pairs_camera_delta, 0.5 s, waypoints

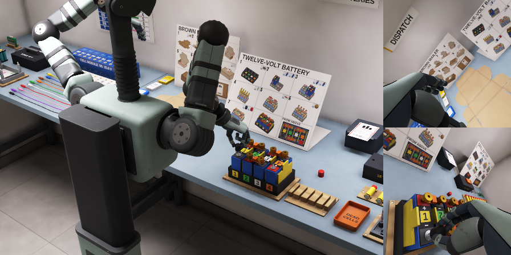R 160 58 1774, 6 86 50, 100 -6 -2, 14, tips 14 25 104, 20 51 105, 5 51 105, -9 36 47. L -218 -326 1969, 6 87 50, -63 42 -66, 81, tips 13 10 103, 18 -89 104, 3 -89 105, -11 -90 102. Base. Camera 1087, -6 -87 -50

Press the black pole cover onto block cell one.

R: position x=+0 y=+6 z=+3 grip=-13 thumb thumb_x=+2 thumb_y=+15 thumb_z=-5 index index_x=-1 index_y=-7 index_z=-2 middle middle_x=+0 middle_y=-8 middle_z=-3 ring ring_x=+0 ring_y=+0 ring_z=+0 | L: position x=+0 y=+0 z=+0 rotation rx=+0.1 ry=+0.0 rz=+0.0 | base forward=+0 left=+0 turn_left=+0.0
